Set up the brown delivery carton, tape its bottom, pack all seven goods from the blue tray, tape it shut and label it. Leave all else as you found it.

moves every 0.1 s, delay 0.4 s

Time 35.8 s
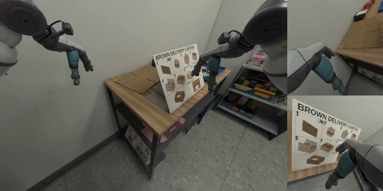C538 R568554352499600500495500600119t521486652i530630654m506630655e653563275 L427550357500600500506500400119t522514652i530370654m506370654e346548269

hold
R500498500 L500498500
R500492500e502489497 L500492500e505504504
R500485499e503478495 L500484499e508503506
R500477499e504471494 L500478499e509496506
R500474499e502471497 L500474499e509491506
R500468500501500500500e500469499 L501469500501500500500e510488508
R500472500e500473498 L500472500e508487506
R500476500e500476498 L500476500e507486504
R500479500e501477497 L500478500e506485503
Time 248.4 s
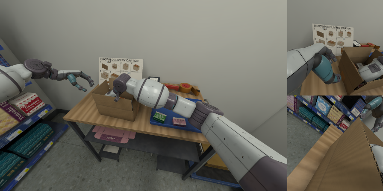C538 R443624372505600507403504524048t522523653i530591654m506592654e571588324 L402588390563577488481500402055t522479653i529404654m505404654e339549260

Rt500495500i500505500m500505500
Rt500495500i500506500m500506500
Rt500497500i500504500m500504500
hold
R500488500
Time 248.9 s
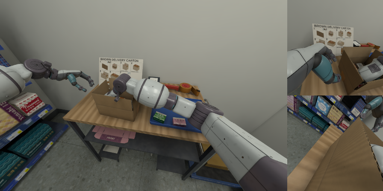C538 R443624372506600507403504524052t521521653i530594655m506594655e571588324 L402588390563577488481500402055t522479653i529404654m505404654e339549260

R500466500
R500447501
R500442500e496469512
R500442500e496468511
R500442500e495468511
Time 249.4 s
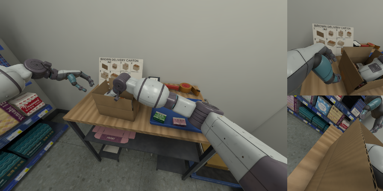C538 R443621372506600507403504524061t521517653i530598655m506599655e571588324 L402588390563577488481500402055t522479653i529404654m505404654e339549260

R500442501e493468510
R500443501e493469509
R508450499t500497500i500503500m500503500e501474505
R523465494499500501500t500494500i500506500m500506500e516485501
R539480491498500501500t500491500i500509500m500509500e532495496
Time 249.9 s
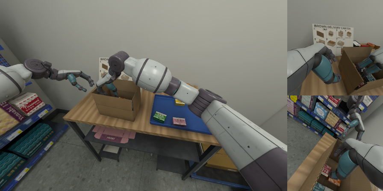C538 R444591372505600508403503524061t521517653i530598655m506599655e569573329 L402588390563577488481500402055t522479653i529404654m505404654e339549260

R550491489t500490500i500510500m500510500e544504491
R556496488498499501500t500489500i500511500m500511500e549507487
R558498487497499501500e551508484
R557499486e550507482
R556498486497499500500e549506480
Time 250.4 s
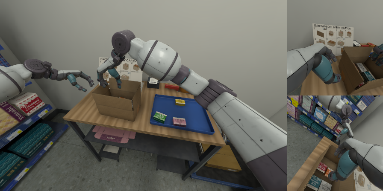C538 R454572370504600506403503524076t521510653i530606655m506606655e574563331 L402588390563577488481500402055t522479653i529404654m505404654e339549260

R557499486497499500500e548505477
R557498487497500501500e548504475
R557501487497500501500
R556505487497499500500
R554509487497499500500
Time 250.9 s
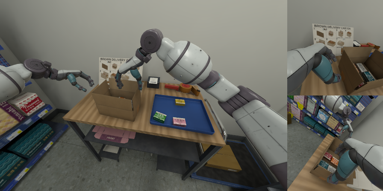C538 R479571364502600504403501522094t521501653i530615655m506615655e599567323 L402588390563577488481500402055t522479653i529404654m505404654e339549260

R551516488498499499500
R549524488498498499500
R548530489
R548533489499498499500e538505459
R547533489499498498500
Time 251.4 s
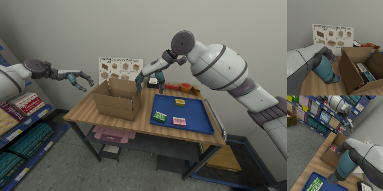C538 R510572356500600500402500521094t521501653i530615655m506615655e623569309 L402588390563577488481500402055t522479653i529404654m505404654e339549260

R546532488499497499500
R546533489499498499500
R546532489499498499500
R547532489499498499500
R537526491499498499500
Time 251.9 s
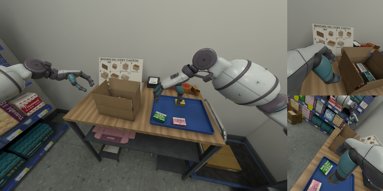C538 R534588351502600500402502518094t521501653i530615655m506615655e642573289 L402588390563577488481500402055t522479653i529404654m505404654e339549260

R519514496
R504503499
hold
hold
R499520500
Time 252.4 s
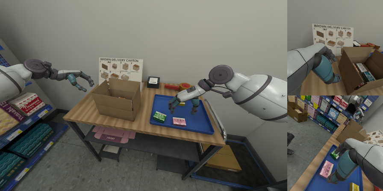C538 R556603346503600499401503514094t521501653i530615655m506615655e656572268 L402588390563577488481500402055t522479653i529404654m505404654e339549260

R499538500500501500500e500509494
R499545500e501509493
R500536501
R500531500
R500527499
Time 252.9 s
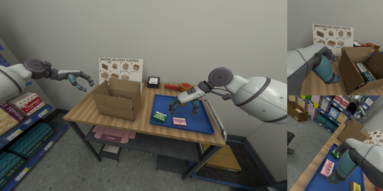C538 R556608346503600498401503515094t521501653i530615655m506615655e657573267 L402588390563577488481500402055t522479653i529404654m505404654e339549260

R500517499
R500506500
hold
Rt500502500i500498500m500499500
Rt500505500i500495500m500495500
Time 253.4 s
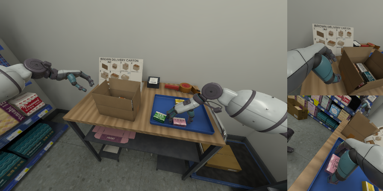C538 R556625346503600498401503515094t521501653i530615655m506615655e657577264 L402588390563577488481500402055t522479653i529404654m505404654e339549260

Rt500508500i500492500m500492500
Rt500510500i500490500m500490500
Rt500511500i500490500m500489500
Rt500511500i500490500m500489500
Rt500501500i500499500m500500499
Rt500506500i500498500m500501499
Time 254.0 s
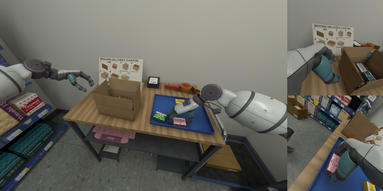C538 R556625346503600499401503515085t521505653i530610655m506611655e657578264 L402588390563577488481500402055t522479653i529404654m505404654e339549260

Rt501511500i500495500m500499499
Rt501512500m500497500
Rt501512500i500492500m500495500
Ri499491499
hold
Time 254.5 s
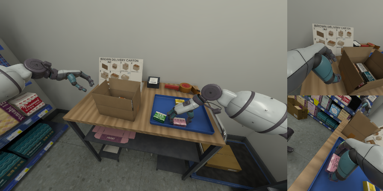C538 R556625346503600499401503515073t521511653i530604655m506605654e657578264 L402588390563577488481500402055t522479653i529404654m505404654e339549260

hold
R499482501
R496463503
R487454510501501500500
R477459515500501500500
R469462521500502501500e478501537
R465462524
R464462525500502501500
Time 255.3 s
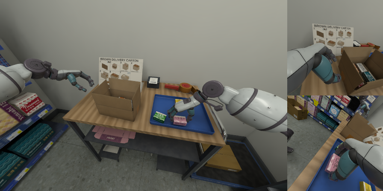C538 R555618346503600499401503515071t521511654i530603654m506604655e656576265 L402588390563577488481500402055t522479653i529404654m505404654e339549260

R464463525
R464463525501502501500
R464463525501502501500
R464462525t500512499i500492500
R463463525501502500500e465484538
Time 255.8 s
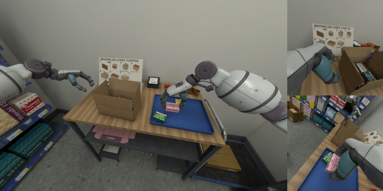C538 R540598356502600499402502518071t521511654i530603654m506603655e645577283 L402588390563577488481500402055t522479653i529404654m505404654e339549260

R461467523501502500500e465483535
R459473522501502501500e463485532
R455481520e460489530
R451489519500501500500e457491529
R447496518e455493527
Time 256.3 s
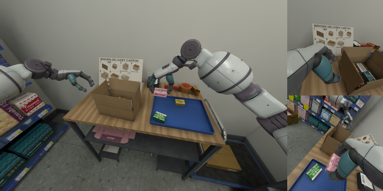C538 R522579369501600499402501521071t521511653i530603655m506604655e627572304 L402588390563577488481500402055t522479653i529404654m505404654e339549260

R445499517e455494524
R444501517
R444502516501500499500
R444502516
R444501516
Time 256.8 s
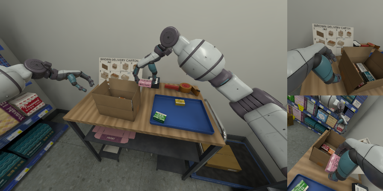C538 R498570379501600498403502523071t521511653i530603655m506604655e606566320 L402588390563577488481500402055t522479653i529404654m505404654e339549260

R445501517501501500500
R447504517e452489511
R455512514
R466523510
R482540505
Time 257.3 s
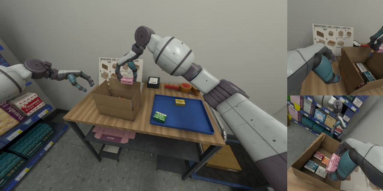C538 R470571387503600498403503523071t521511653i530603655m506604655e581562330 L402588390563577488481500402055t522479653i529404654m505404654e339549260

R494552502
R501560501e508532493
R502560500
R501558499
R500555498
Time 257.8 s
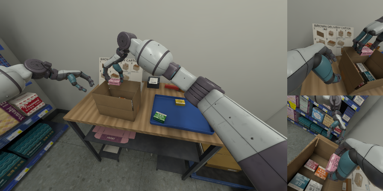C538 R450579393503600498403504523071t521512653i530603655m506604655e563562333 L402588390563577488481500402055t522479653i529404654m505404654e340549260

R499544499
R500531500
R500515500
hold
hold
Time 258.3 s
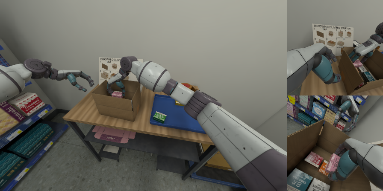C538 R450608393503600498403503523071t521511653i530603655m506604655e565578329 L402588390563577488481500402055t522479653i529404654m505404654e339549260

hold
hold
Rt500506500i500496500m500498500
Rt500501500i500500501m500499500
Rt500499500i500501500m500501500
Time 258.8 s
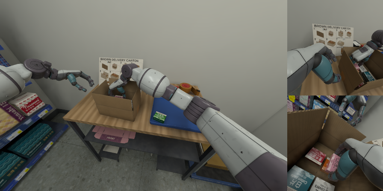C538 R450616393503600499403503524071t521512653i530603655m506604655e565583327 L402588390563577488481500402055t522479653i529404654m505404654e339549260

hold
Rt500499500i500501500m500501500
Rt500499500m500502500
Rt500496500i500504500m500505500
Rt500495500m500504500
Rt500497500
hold
R500488500t500501500i500501500e501490503
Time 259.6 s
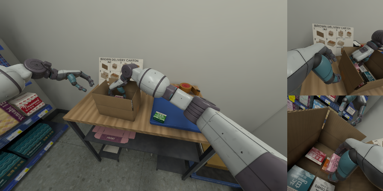C538 R450616393503600499403503524076t521509653i530606655m506605655e565583327 L402588390563577488481500402055t522479653i529404654m505404654e339549260

R500466500
R500447501
R500441500
R500442500
R500442500e495466510
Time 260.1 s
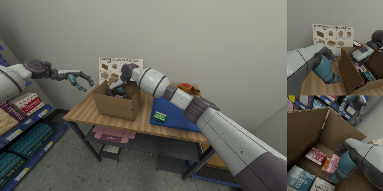C538 R450615393503600499403503524083t521505653i530609655m506609655e566582327 L402588390563577488481500402055t522479653i529404654m505404654e339549260

R504447500t500497500i500504500m500504500
R512452499m500505500
R525466496
R541481493
R554494491
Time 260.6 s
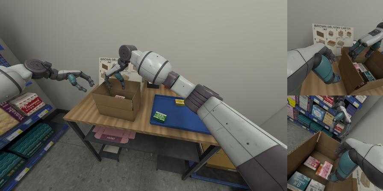C538 R450588393503600499403503523083t521506653i530609655m506609655e564568332 L402588390563577488481500402055t522479653i529404654m505404654e339549260

R558498491500499501500e551507488
R558498490
R558497490
R558498489
R557498490499499500500
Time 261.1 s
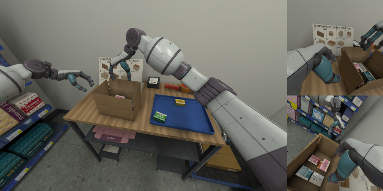C538 R465572391503600499403503524090t521503653i530613655m506614655e576562331 L402588390563577488481500402055t522479653i529404654m505404654e339549260

R557500491e544503479
R557501492e543502478
R557504494499499500500e540503477
R555511497e536506477
R553516503499498500500
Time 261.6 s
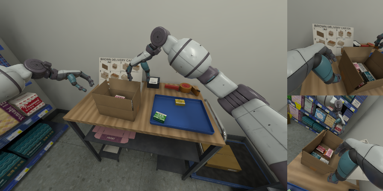C538 R494571386501600500403501522090t521503653i530613655m506614655e601566323 L402588390563577488481500402055t522479653i529404654m505404654e339549260

R551524507
R549527510499498499500
R549529511
R549528511499498498500
R549528511e518504483
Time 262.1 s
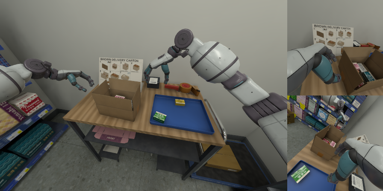C538 R522574384501600500402501520090t521503653i530613655m506614655e620568311 L402588390563577488481500402055t522479653i529404654m505404654e339549260

R548529510500498499500e516503484
R549529511500498499500e515503485
R549528511500498499500
R549529511500498499500
R539522508
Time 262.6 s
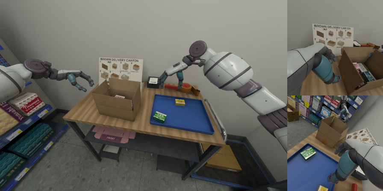C538 R547588389502600499402502518090t521503653i530613655m506614655e631572301 L402588390563577488481500402055t522479653i529404654m505404654e339549260

R521512504
R504503501500500499500
hold
hold
R500500500
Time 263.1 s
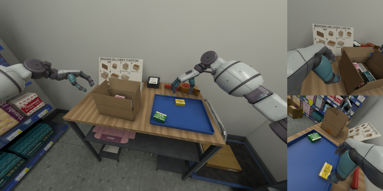C538 R569601394502600499401502514090t521503653i530613655m506614655e637575294 L402588390563577488481500402055t522479653i529404654m505404654e339549260

hold
R501500500
hold
R500500500
hold
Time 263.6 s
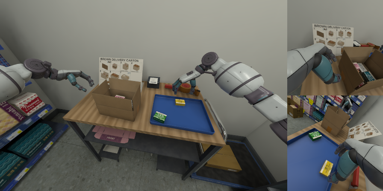C538 R572603394503600499401503514090t521503653i530613655m506614655e637575294 L402588390563577488481500402055t522479653i529404654m505404654e339549260

hold
R499520500m500499500
R498539499500501500500
R497546498e500515493
R499537500500501500500
R500530500
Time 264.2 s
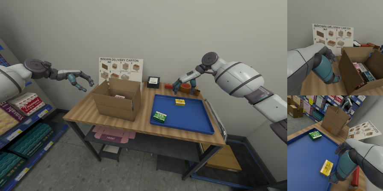C538 R572603394503600499401503514090t521503653i530613655m506614655e637575294 L402588390563577488481500402055t522479653i529404654m505404654e339549260

R500527499
R500517499
R500507500
hold
Rt500502500i500499500m500498500
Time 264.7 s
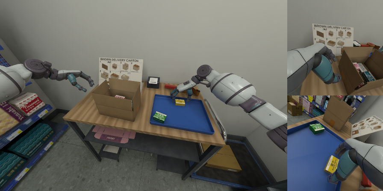C538 R571623394503600499401503516090t521503653i530613655m506613655e636581292 L402588390563577488481500402055t522479653i529404654m505404654e339549260

Rt500505500i500496500m500495500
Rt500508500i500493500m500492500
Rt500510500i500490500m500490500
Rt500511500i500490500m500489500
Rt500510500i500489500m500489500
Rt500499500i500501500m500500499
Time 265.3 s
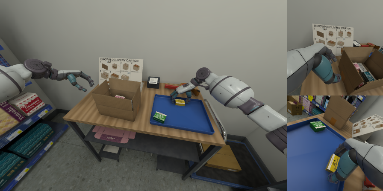C538 R571626394503600499401503516084t521506653i530610655m506610655e636583291 L402588390563577488481500402055t522479653i529404654m505404654e339549260

Rt500504500i500500499m500500499
Rt501510499i500497499m500499499
Rt501512499i500494499m500497499
Rt500510499i500494500m500496499
Rt500511499i500491500m500493499
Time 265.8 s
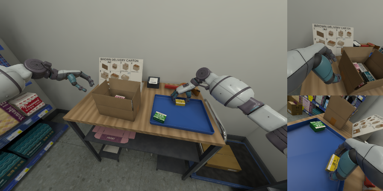C538 R571626394503600499401503516067t521513653i530600655m506600655e636583291 L402588390563577488481500402055t522479653i529404654m505404654e339549260

hold
hold
hold
hold
R499499500
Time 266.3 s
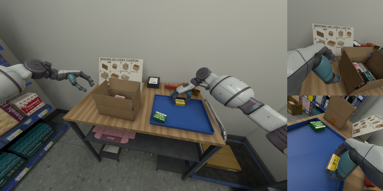C538 R571626394503600499401503516065t521515653i530601654m506601654e636583291 L402588390563577488481500402055t522479653i529404654m505404654e339549260

hold
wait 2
R499481499
R495463498
R484454493
R471461486500501500500e502488504
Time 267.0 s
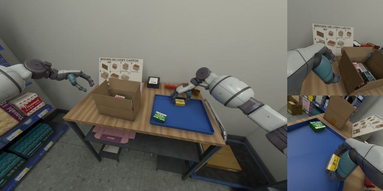C538 R571626394503600499401503516065t521514653i530600655m505600654e636583291 L402588390563577488481500402055t522479653i529404654m505404654e339549260

R462466481500502500500e501490504
R458467479e499492505
R456468478500501501500e496495507
R456468478500501501500e494495509
R456468478500502502500e492494511
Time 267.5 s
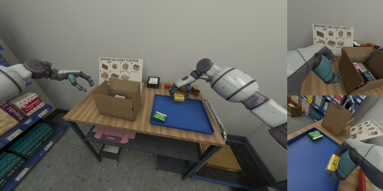C538 R563609390503600499401503517065t521514653i530600655m505600654e637579293 L402588390563577488481500402055t522479653i529404654m505404654e339549260

R457467479
R457468479499501501500
R456468478499501501500
R456468478500502501500
R455469479
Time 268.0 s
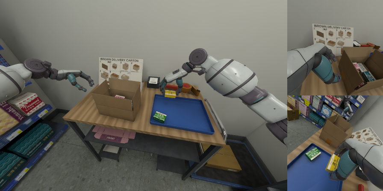C538 R541592379502600500402502519065t521514653i530600655m505600654e635575296 L402588390563577488481500402055t522479653i529404654m505404654e339549260

R454472483500501501500e478490521
R452478487500501501500e473490523
R449485494e467492525
R445492500e462495526
R443497505499501500500
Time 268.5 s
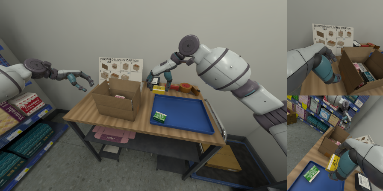C538 R518576368502600500402502522065t521514653i530600655m505600654e627571305 L402588390563577488481500402055t522479653i529404654m505404654e339549260

R442500507
R442501508t499513499m501495500
R442501508501500500500
R442501508
R441500508501500500500e451491517
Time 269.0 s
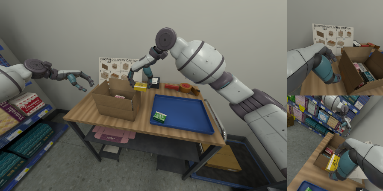C538 R494570366502600499403502523065t521514653i530600655m505600654e609567318 L402588390563577488481500402055t522479653i529404654m505404654e339549260

R441501508
R443502509501501500500
R453513507t502512499
R465524505501500500500
R482541503
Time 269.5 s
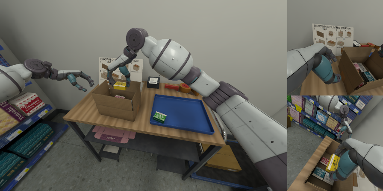C538 R465571370503600498403503523065t520515653i530600655m506600655e584565329 L402588390563577488481500402055t522479653i529404654m505404654e339549260

R495552501e503528493
R502560500e510532491
R502560500e509532490
R500560500e507532489
R499556499e505529489
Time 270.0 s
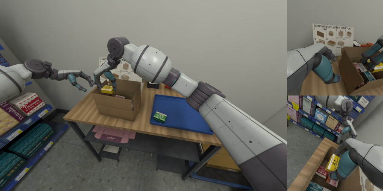C538 R443582373504600498403504524065t521515653i530600655m506600655e566566332 L402588390563577488481500402055t522479653i529404654m505404654e340549260

R500545499
R501531499
R501515500
hold
hold
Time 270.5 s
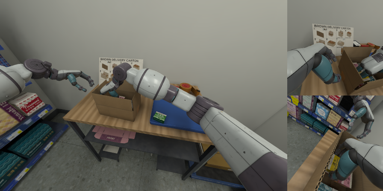C538 R443612373504600499403504524065t521515653i530600655m506600655e569582327 L402588390563577488481500402055t522479653i529404654m505404654e339549260

hold
Rt500510500i500495500m500496500
R500501500t500503500i500498500m500499500
Rt500499500i500501500m500501500
hold
Ri500501500m500501500
Rt500499500i500501500m500501500
Rt500497500i500503500m500503500
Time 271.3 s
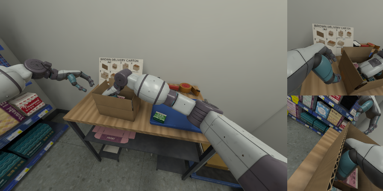C538 R444618373503600499403503524066t521514653i530600655m506600655e570586325 L402588390563577488481500402055t522479653i529404654m505404654e339549260

Rt500494500i500506500m500506500
Rt500496500
Rt500499500
R500496500
R500477500
R500456501
R499443501e496470512
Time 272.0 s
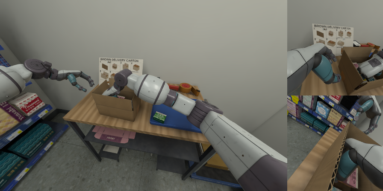C538 R444618373503600499403503524079t521508653i530607655m506607655e570587325 L402588390563577488481500402055t522479653i529404654m505404654e339549260

R499442501e495468512
R500443500e494468511
R501443501t500503500i500499500m500498500e494469509
R505448500499501500500t500502500m500499499e498471507
R512454498499502500500t500506500i499497500m500498499
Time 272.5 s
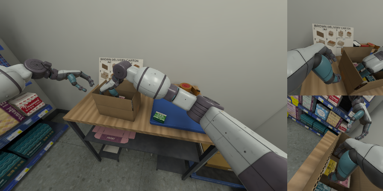C538 R444604373503600499403503524079t521508653i530608655m506608655e569579328 L402588390563577488481500402055t522479653i529404654m505404654e339549260

R528470494500506500500t500502500i500499500
R543485490500510500500
R554495487500512500500t500499500i500499500m500499500
R557496487500512501500
R556497487500512501500e556503482
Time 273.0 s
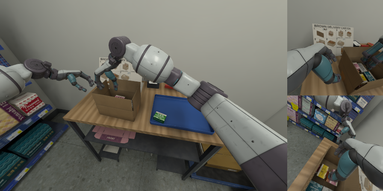C538 R446576372503600499403503525074t521511653i530606655m506606654e568565332 L402588390563577488481500402055t522479653i529404654m505404654e339549260

R555498487499512500500i500499500
R555498486499512500500
R556499487499512500500
R555501488500512500500
R551505489499512500500
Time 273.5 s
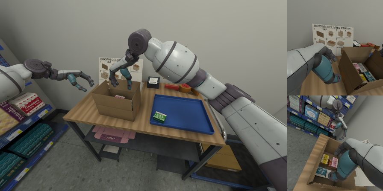C538 R470571367501600499410501543072t521512653i530605655m506605654e592566326 L402588390563577488481500402055t522479653i529404654m505404654e339549260

R539509492499515500500
R526511495499517499500
R516512498499518499500
R512511499499519499500e509498494
R511513499500520499500
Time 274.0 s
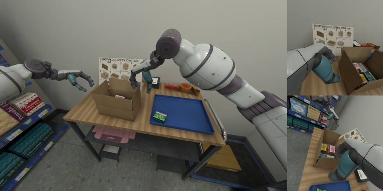C538 R498572361500600499421500561072t521512653i530604655m506605654e617568313 L402588390563577488481500402055t522479653i529404654m505404654e339549260

R511513499500520499500
R510515499500520499500
R510515500500520499500
R509517500500519499500
R509516500500519499500
